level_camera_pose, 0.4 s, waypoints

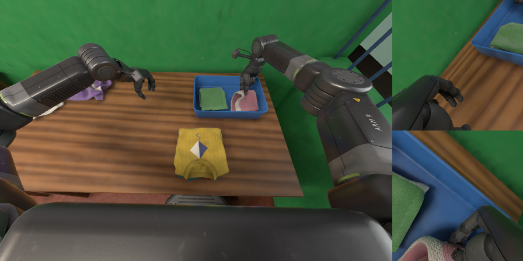R 241 511 523, -1 85 -52, 1 52 85, 0, tips 7 33 124, 23 45 124, 7 51 126, -10 43 56, -22 42 51. L -206 423 433, 0 100 0, -39 0 -92, 39, tips 15 -20 124, 24 -74 126, 6 -73 125, -10 -40 66, -22 -39 60. Base. Camera 567, 0 87 50, 100 0 0
R560628381499585448501552585000t500500500i500500500m500500500r500500500l500500500 L448606358500600500461500408039t500500500i500500500m500500500r500500500l500500500 B500500500

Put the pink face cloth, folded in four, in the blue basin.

R560629382499585447501553585000t512538483i495486492m497482488l501500500
